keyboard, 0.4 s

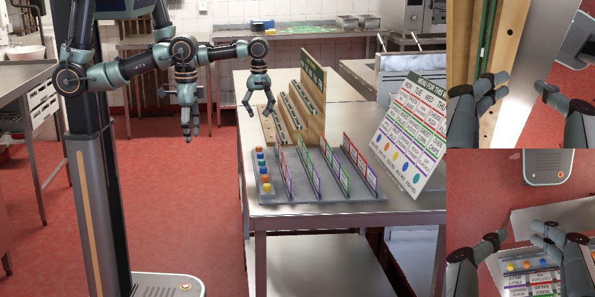R -108 427 1284, 0 100 0, 12 0 99, 31, tips 0 -27 146, 12 21 147, -12 21 147. L 112 502 1722, -1 100 0, -97 -1 -25, 35, tips 0 28 145, 12 -24 146, -12 -24 146. Base. Camera 594, -1 35 94, 100 4 0

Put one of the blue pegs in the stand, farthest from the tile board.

R> a5 r1 x11 thumb 0 -1 2 index 0 6 1 middle 0 6 1 L> a4 f5 s1 e8 thumb 0 0 -1 index 0 0 -1 middle 0 0 -1
